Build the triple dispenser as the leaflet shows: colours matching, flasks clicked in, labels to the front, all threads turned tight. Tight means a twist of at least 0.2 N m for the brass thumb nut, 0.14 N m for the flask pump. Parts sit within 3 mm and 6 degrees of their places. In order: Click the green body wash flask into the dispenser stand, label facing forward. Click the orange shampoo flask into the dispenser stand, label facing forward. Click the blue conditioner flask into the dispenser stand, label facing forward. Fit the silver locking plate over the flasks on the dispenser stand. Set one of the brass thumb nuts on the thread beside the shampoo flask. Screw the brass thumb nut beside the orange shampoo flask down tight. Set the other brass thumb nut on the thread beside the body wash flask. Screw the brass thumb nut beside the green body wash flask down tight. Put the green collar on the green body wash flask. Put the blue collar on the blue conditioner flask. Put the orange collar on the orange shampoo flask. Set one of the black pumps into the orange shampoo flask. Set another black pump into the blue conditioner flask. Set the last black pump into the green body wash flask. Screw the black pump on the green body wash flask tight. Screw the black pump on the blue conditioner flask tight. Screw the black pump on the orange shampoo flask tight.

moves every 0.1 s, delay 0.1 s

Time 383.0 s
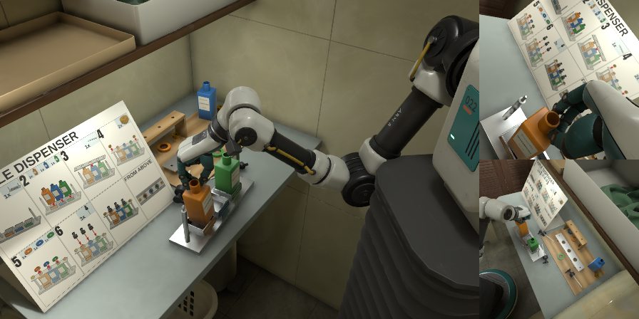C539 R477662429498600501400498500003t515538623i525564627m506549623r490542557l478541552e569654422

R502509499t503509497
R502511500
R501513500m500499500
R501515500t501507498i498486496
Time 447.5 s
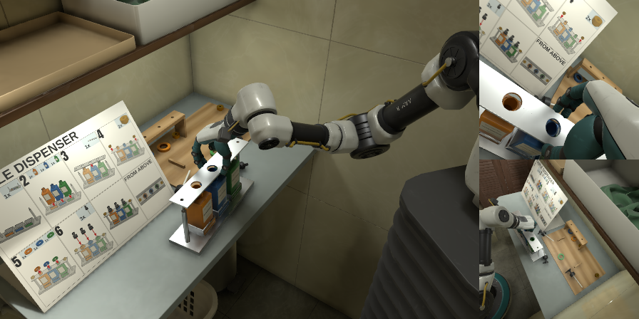C539 R486661443499600497413501549045t515516625i523577625m506577626r490543556l478542550e579646452

R500497498502499499500
R500497498502499499500
hold
hold
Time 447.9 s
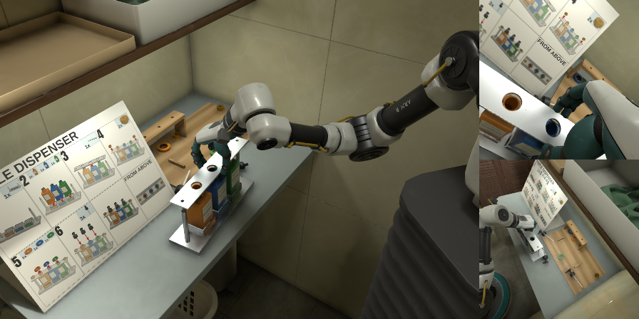C539 R486661443501600499412501548045t515516624i523577625m506577626r490543556l478542550e578646450

hold
hold
R501499500500500501500
R501500500
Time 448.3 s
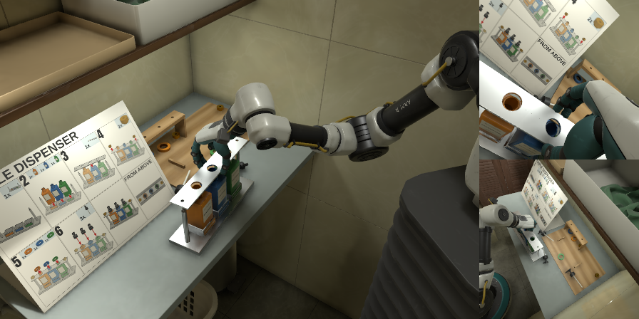C539 R486661443501600499412501548045t515516624i523577625m506577626r490543556l478542550e578646450

hold
R501500499
hold
R501501499
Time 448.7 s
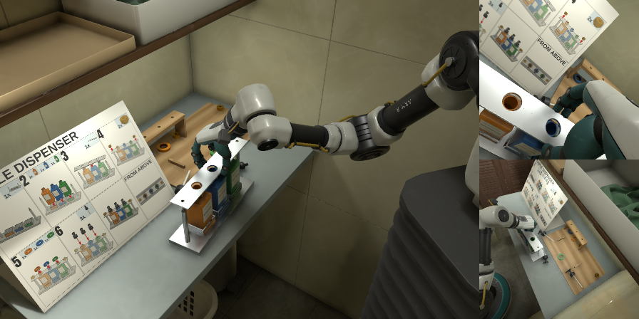C539 R486662443500600499412501548045t515516624i523577625m506577626r490543556l478542550e579646451

hold
R501500498
R500500498
R500501499
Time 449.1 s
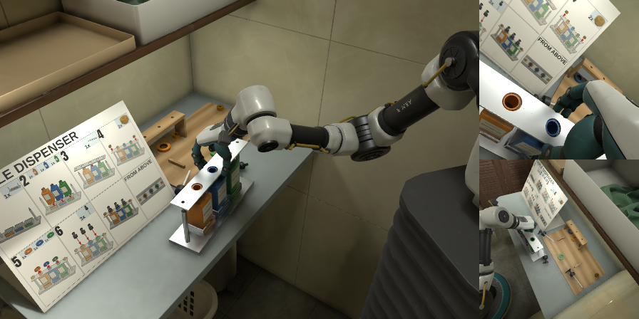C539 R486663443500600499412501548045t515516624i523577625m506577626r490543556l478542550e580647451

R501501499
R501502499
R501501499
R501501499t499516497
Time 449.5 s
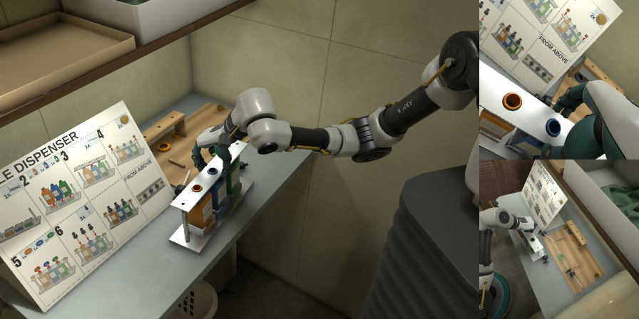C539 R486664443500600499412501548045t515516624i523577625m506577626r490543556l478542550e580647450

R501500499
R500500499
R500500499
R500501499
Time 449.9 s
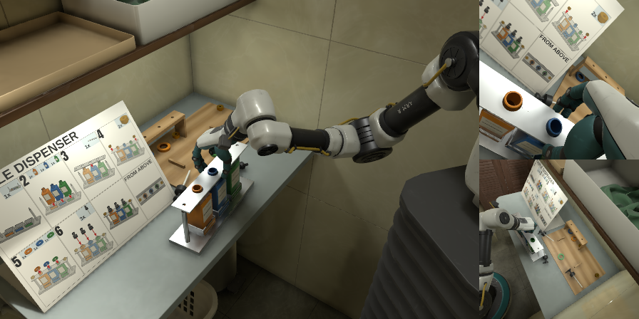C539 R486665443500600499412501548045t514516624i523576625m506577626r490543556l478542550e581647450

R501502499
R501502499
R500502499
R500502499
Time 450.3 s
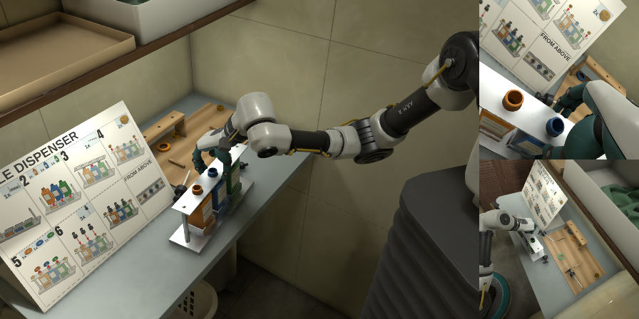C539 R486667443500600499412501548045t514516624i523577625m506577626r490543556l478542550e581648450

R501502499
R501502499
R501502499t501516497
R501501499
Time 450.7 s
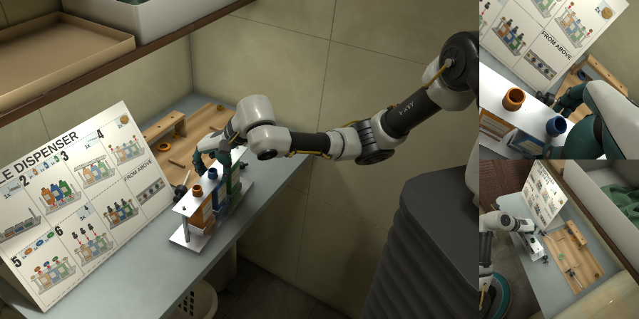C539 R486668443500600499412501548045t514516624i523577625m506577626r490543556l478542550e582648449

R501501499
R500501499
R500502499
R501498499
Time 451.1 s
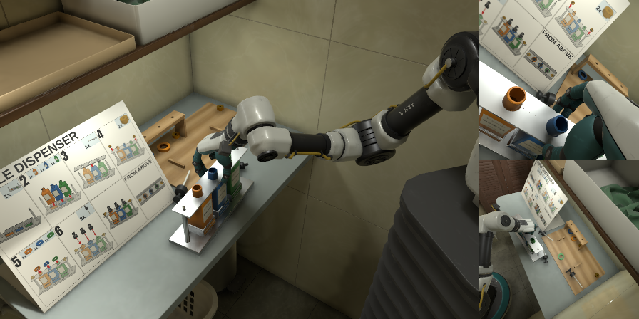C539 R486669443500600499412500548045t515516624i523576625m506577625r490543556l478542550e582648449

hold
hold
hold
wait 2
Rt501508499i500496499m500496499
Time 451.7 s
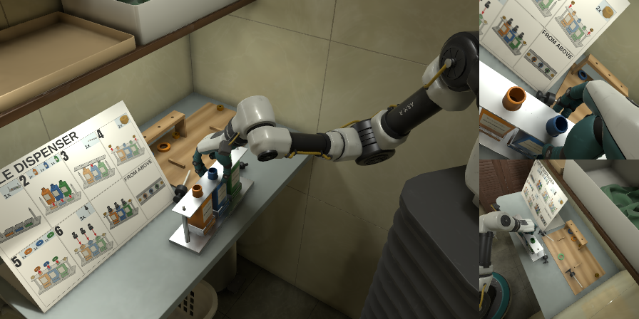C539 R486669443500600499412500548045t515517624i523577625m506577626r490543556l478542550e582648449

Rt500499500i500499500m500499500
Rt500498500i500502500m500502500
Rt500496500i500504500m500504500
Rt500494500i500507500m500508500r500499502l500499501
Rm500506500r500496504l501498505
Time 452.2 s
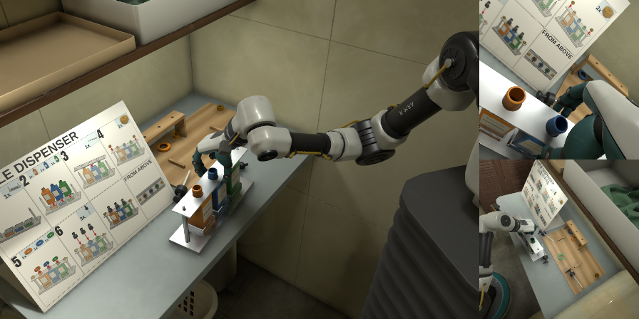C539 R486669443500600499412501548050t515514624i524579625m506579626r490543556l478542550e582648449

Rt500497500r500499505l500499504
Rr500499503l501498504
Rr500501504l500499504
Rl500499504
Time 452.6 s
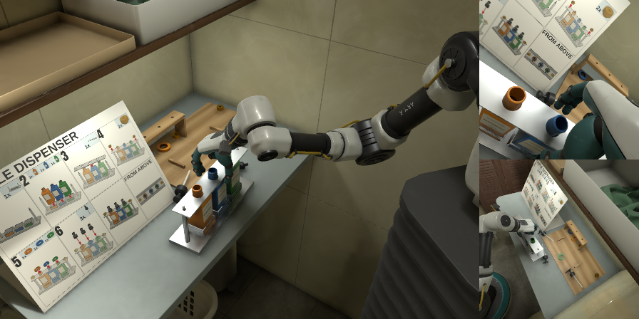C539 R486669443500600499412501548061t515509624i524584625m506585626r490541561l478540555e582648449

R500495499m500499500r500501503
R500489499r500500502
R500485499499502499500
R500486500496505498500r500499501
